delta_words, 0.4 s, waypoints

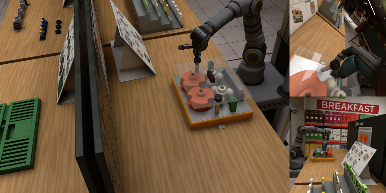R 179 808 1127, 0 100 0, 20 0 98, 36, tips 9 17 104, 18 65 105, 3 66 106. Base. Camera 949, -5 67 74, 100 8 0

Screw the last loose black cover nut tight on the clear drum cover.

R up 6 open 3t503496500i500501500m500499499 B500500500
